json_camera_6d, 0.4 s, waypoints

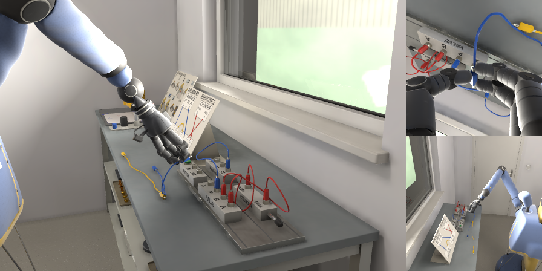R -65 75 1211, 56 79 25, -50 8 86, 4, tips 0 -15 159, 15 10 161, -15 14 161. Base. Camera 538, -1 -96 -27
{"arm": {"position": [-0.065, 0.075, 1.211], "rotation": [-0.664, 0.606, -0.437, -0.498, 0.077, 0.864], "gripper": 0.004, "thumb": [0.000, -0.015, 0.159], "index": [0.015, 0.010, 0.161], "middle": [-0.015, 0.014, 0.161]}, "base": [0.000, 0.000, 0.000]}

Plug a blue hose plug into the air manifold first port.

{"arm": {"position": [-0.078, 0.039, 1.261], "rotation": [-0.182, 0.559, -0.809, -0.737, 0.466, 0.489], "gripper": 0.000, "thumb": [0.000, 0.003, 0.147], "index": [0.015, -0.005, 0.152], "middle": [-0.015, -0.003, 0.151]}, "base": [0.000, 0.000, 0.000]}
